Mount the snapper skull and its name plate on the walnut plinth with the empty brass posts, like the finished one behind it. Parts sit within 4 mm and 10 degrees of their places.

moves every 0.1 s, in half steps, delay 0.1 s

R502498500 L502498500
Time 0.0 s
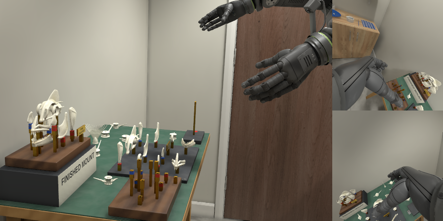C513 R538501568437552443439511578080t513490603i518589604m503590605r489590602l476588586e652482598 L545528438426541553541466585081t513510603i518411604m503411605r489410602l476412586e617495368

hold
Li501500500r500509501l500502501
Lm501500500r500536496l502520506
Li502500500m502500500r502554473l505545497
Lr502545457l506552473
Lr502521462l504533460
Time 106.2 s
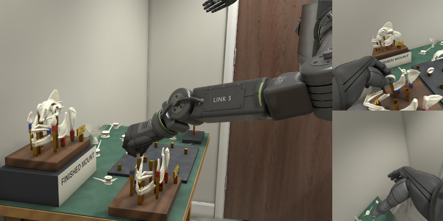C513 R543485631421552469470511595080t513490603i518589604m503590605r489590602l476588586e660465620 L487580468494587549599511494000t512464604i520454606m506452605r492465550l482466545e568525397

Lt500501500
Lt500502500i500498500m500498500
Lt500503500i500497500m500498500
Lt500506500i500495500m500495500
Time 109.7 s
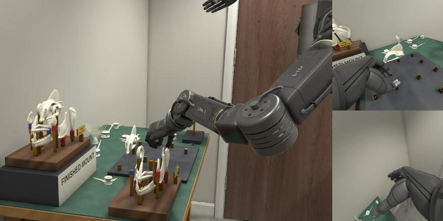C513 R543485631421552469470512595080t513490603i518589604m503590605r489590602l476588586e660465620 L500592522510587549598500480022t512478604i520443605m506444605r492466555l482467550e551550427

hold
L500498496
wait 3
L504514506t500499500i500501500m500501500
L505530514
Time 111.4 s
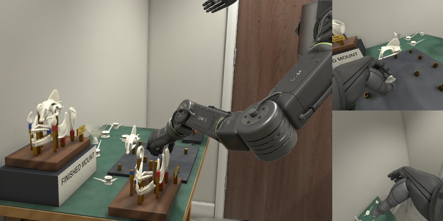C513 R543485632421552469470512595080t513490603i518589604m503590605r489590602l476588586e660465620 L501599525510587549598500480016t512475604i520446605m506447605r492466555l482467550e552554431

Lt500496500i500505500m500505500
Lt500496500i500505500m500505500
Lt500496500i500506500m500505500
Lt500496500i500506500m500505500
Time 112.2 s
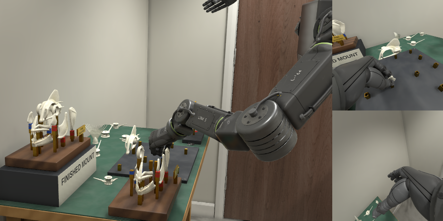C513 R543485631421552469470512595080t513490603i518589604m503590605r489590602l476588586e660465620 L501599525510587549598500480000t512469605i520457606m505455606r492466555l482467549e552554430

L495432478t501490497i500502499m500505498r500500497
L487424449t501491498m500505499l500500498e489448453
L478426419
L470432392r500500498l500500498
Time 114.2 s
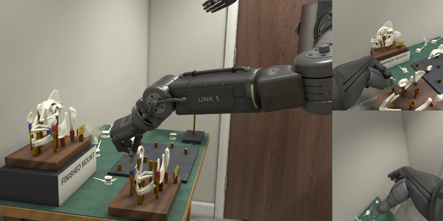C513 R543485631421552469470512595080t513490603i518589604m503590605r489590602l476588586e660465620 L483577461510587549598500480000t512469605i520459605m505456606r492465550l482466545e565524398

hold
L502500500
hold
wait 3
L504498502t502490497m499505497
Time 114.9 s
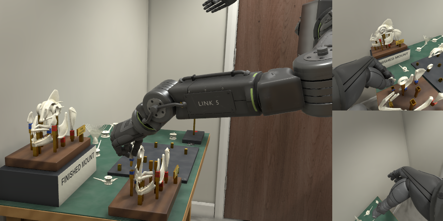C513 R543485631421552469470511595080t513490603i518589604m503590605r489590602l476588586e660465620 L483577461510587549598500480000t512469605i520458605m505456606r492465550l482466545e565524398

hold
hold
hold
L500500500500500498500e494494502
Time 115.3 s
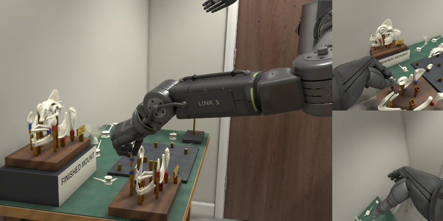C513 R543485631421552469470511595080t513490603i518589604m503590605r489590602l476588586e660465620 L483577461510587549598500480000t512469605i520458605m505457605r492465550l482466545e565524398

L498502500498500492500
L496506500495500484500
L496510502495500480500
L498514500
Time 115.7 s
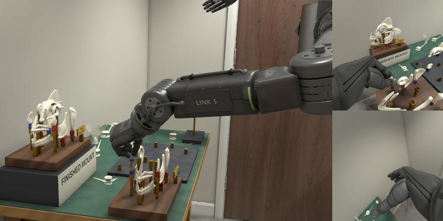C513 R543485631421552469470511595080t513490603i518589604m503590605r489590602l476588586e660465620 L482578461515587548598495480000t512469605i520458605m505457605r492465550l482466545e562524400

L500514500
L502514498
L502514500
L502514500
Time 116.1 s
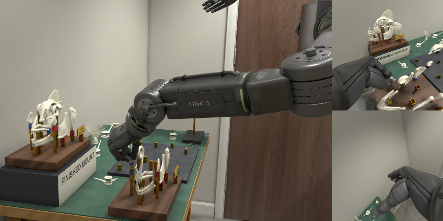C513 R543485631421552469470511595080t513490603i518589604m503590605r489590602l476588586e660465620 L482580461519586547597490480000t512469605i520458606m505457605r492465550l482466545e561525401

L502514500
L502514500
L502512500
hold
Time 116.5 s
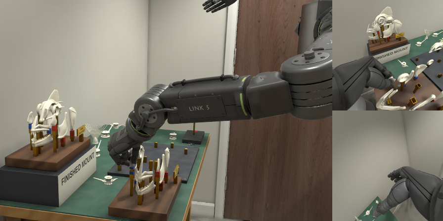C513 R543485631421552469470511595080t513490603i518589604m503590605r489590602l476588586e660465620 L482583461519586547597490480000t512469605i520458606m505457605r492465550l482466545e561526401

hold
hold
Lt501493498m500503499
L502498500t500498500i500501500m500501500
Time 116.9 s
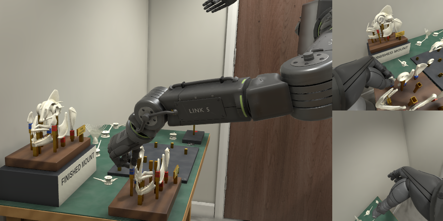C513 R543485631421552469470511595080t513490603i518589604m503590605r489590602l476588586e660465620 L482584461519586547597490480000t513469605i520458606m505457605r492465550l482466545e561526401

Lt500501500i500499500m500499500
Lt500501500i500498501m500499500
Lt500502499m500498499
Lt500502500i500497501m500497500
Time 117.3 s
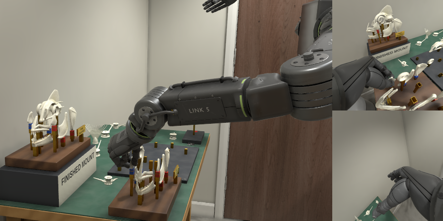C513 R543485631421552469470511595080t513490603i518589604m503590605r489590602l476588586e660465620 L482583461519586547597490480002t512471606i520456606m505455606r492465550l482466545e561526401

Lt500505500i500491501m500494500r500500501l500500501
Lt500507499i500487500m500491500r500500502l500501502
Lt500504500l501502503
Lt500502499r500500502
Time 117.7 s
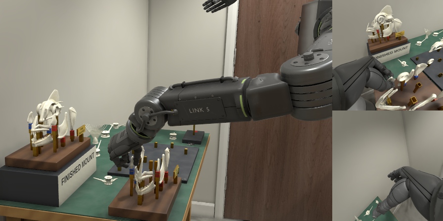C513 R543485631421552469470511595080t513490603i518589604m503590605r489590602l476588586e660465620 L482583461519586547597490480017t512476605i520446607m505447605r492466552l482467547e561526401

Li500499498l500501502
Li500502499r500500502
Ll500500501
L502496500r500500502l500500501
L502490500
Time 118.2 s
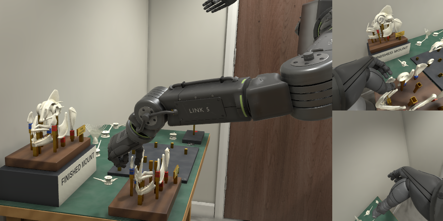C513 R543485631421552469470511595080t513490603i518589604m503590605r489590602l476588586e660465620 L482583461519586547597490480018t512476604i520445605m505445605r492466554l482468549e561526401

L502474500l500499501
L502454500r500501501
L502430502
L501416512
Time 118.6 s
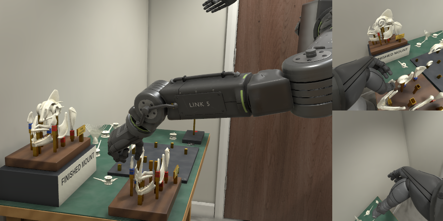C513 R543485631421552469470511595080t513490603i518589604m503590605r489590602l476588586e660465620 L482576461519586547597490480018t512476604i520445605m505445605r492466556l482467550e562524400

L503430546496498502500
L505460584494496504500
L508500615492492508500
L507530627491490510500
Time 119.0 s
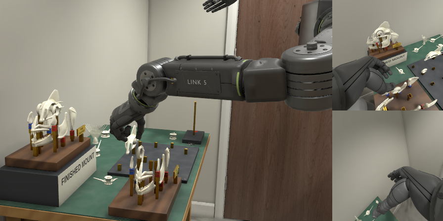C513 R543485631421552469471511595080t513490603i518589604m503590605r489590602l476588586e660465620 L483569472516588545598491482018t512476604i520445605m505445605r492467556l482467550e558524403

L509550629491488512500
L511558629491488512500
L511558627491488512500e452560577
L509558621491488512500e455560584
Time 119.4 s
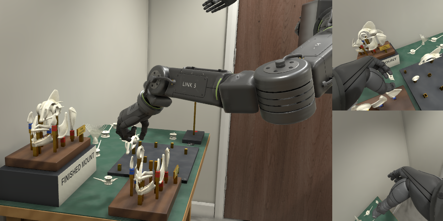C513 R543485631421552469471511595080t513490603i518589604m503590605r489590602l476588586e660465620 L484580495507591540599496490018t512476604i520445605m505445605r492467556l482467550e550533413

L508558605493490510500
L505558582496492508500
L503554550
L503548524
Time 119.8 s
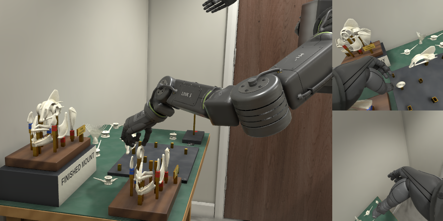C513 R543485632421552469471512595080t513490603i518589604m503590605r489590602l476588586e660465620 L484588508503593538600500494018t512476604i520445605m505445605r492467556l482467550e546541425

L504530506
hold
L502504498
hold
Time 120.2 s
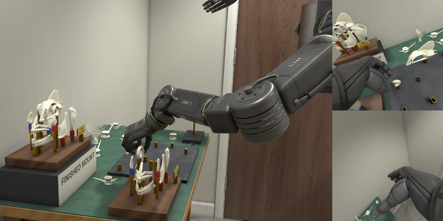C513 R543485631421552469470511595080t513490603i518589604m503590605r489590602l476588586e661465620 L484592509502593538600500494018t512476604i520445605m505445605r492467556l482467550e546544426

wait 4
L502498496
hold
hold
hold
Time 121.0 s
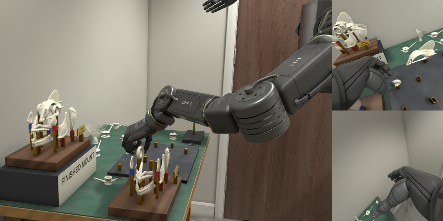C513 R543485631421552469470512595080t513490603i518589604m503590605r489590602l476588586e660465620 L484592509502593538600500494018t512476604i520445605m505445605r492467556l482467550e546544426

L502514506t500503500i500497500m500497500
L501528512
L501538516
L501538514
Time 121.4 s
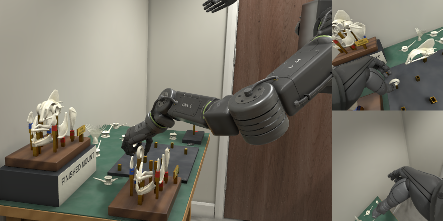C513 R543485631421552469470512595080t513490603i518589604m503590605r489590602l476588586e660465620 L484597510502593538600500494024t512479604i520443605m505443605r492467556l482467550e546545428

L503526510
hold
hold
hold
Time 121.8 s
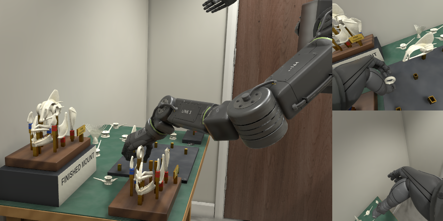C513 R543485631421552469470512595080t513490603i518589604m503590605r489590602l476588586e660465620 L484599511502593538600500494024t512479604i520442605m505443605r492467556l482467550e547547430

hold
Lt500496500i500506500m500505500
hold
Lt500496500i500506500m500505500
Lt500496500i500506500m500505500
Li500506500m500505500
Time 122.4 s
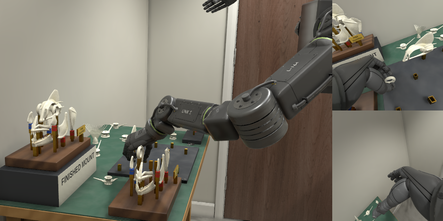C513 R543485631421552469470512595080t513490603i518589604m503590605r489590602l476588586e660465620 L484599512502593538600500494013t512475604i520449606m505448605r492467556l482467550e547547430

Lt500497500i500506500m500505500
Lt500496501i499506500m500505500
Li499505500m500505500
Lt500495500m500505500
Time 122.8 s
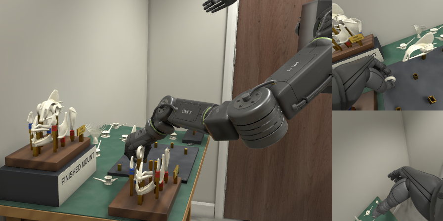C513 R543485631421552469470512595080t513490603i518589604m503590605r489590602l476588586e660465620 L484599512502593538600500494004t512472605i520455606m505454606r492467556l482467550e547547430

Lt500493499m500500499
L502490498t501496499i500503499m500502499
L502472498t501493498i499506498m500504498r500500498l500500499
L502448496t501496498m500505498l501500498
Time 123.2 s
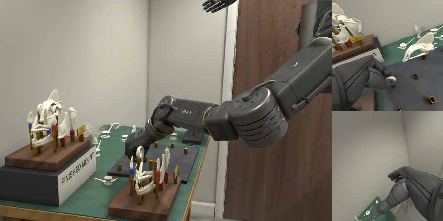C513 R543485631421552469470512595080t513490603i518589604m503590605r489590602l476588586e660465620 L484599511502593538600500494000t512468605i520457606m505454606r492467556l482467550e546547429

L504426492i499504499r500500497e487464481
L507410476l500500498
L513400455m500502499
L520404429t502495499r500499498
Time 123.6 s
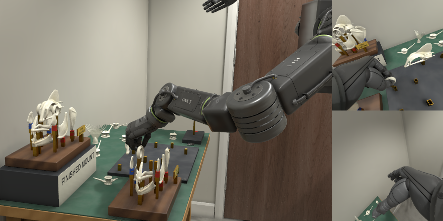C513 R543485632421552469470512595080t513490603i518589604m503590605r489590602l476588586e661465620 L485587510502593538600500494000t512469604i520459605m505457605r492467553l482467547e545541424

L527416405t502494499l500499499
L532432390500502498500
L537450378i499503499r499499499l500499498
L537462374t502494498r499499499
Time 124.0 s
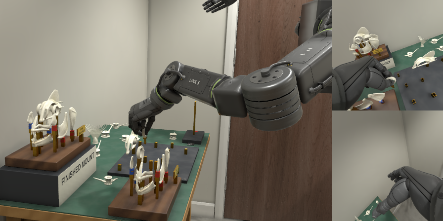C513 R543485631421552469470512595080t513490603i518589604m503590605r489590602l476588586e661465620 L489573495502593538600500494000t512468605i520459605m505457605r492466551l482466546e553531410

L537470374500502500500
L535480382
L532492394
L525506417
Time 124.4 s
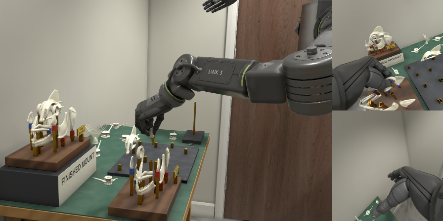C513 R543485631421552469470511595080t513490603i518589604m503590605r489590602l476588586e660465620 L494569475502593538600500493000t512468604i520459605m505457605r491465550l482466545e566520397

L515522447t502496499i499502499
L508526472l501500501
hold
Lt502495499m500501500
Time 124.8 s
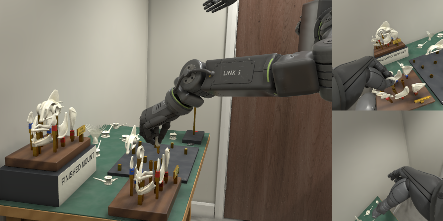C513 R543485631421552469470511595080t513490603i518589604m503590605r489590602l476588586e660465620 L497572466502593538600500493000t512469605i519460605m505457605r491465550l482466546e571518394

hold
hold
hold
hold
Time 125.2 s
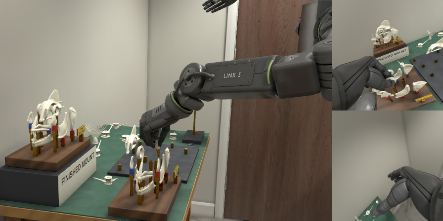C513 R543485631421552469470511595080t513490603i518589604m503590605r489590602l476588586e660465620 L497573466503593538600500493000t512469605i519460605m506457605r491465550l482466546e571518394

L502500500
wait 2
L502502500500500502500
L502506500502496508500i501500500r500501500
L500510500503494512500
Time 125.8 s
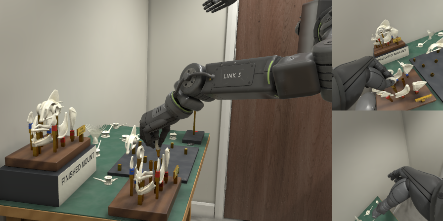C513 R543485631421552469470511595080t513490603i518589604m503590605r489590602l476588586e660465620 L497573466501593538600501494000t512469605i520460605m506457605r491465550l482466546e571518394

L500512500503494512500
L502512500
L502512500502498506500
L502514500
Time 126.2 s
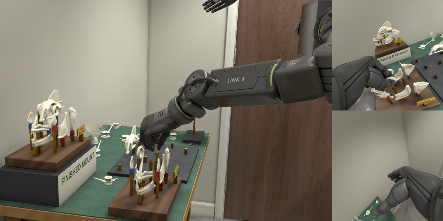C513 R543485631421552469470511595080t513490603i518589604m503590605r489590602l476588586e660465620 L496576466495592539600507496000t513469605i521459605m506457605r491466551l482466546e571519394

L502514500
L502514500
L502514500
L502514500
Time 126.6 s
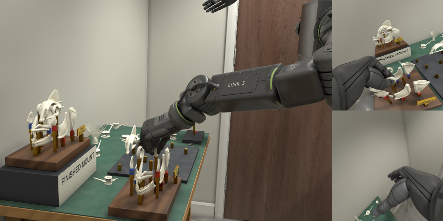C513 R543485631421552469470511595080t513490603i518589604m503590605r489590602l476588586e660465620 L496578466494592539600508497000t512469605i521459605m506457605r491466551l482466546e571520394

L502514500
hold
hold
L502498500
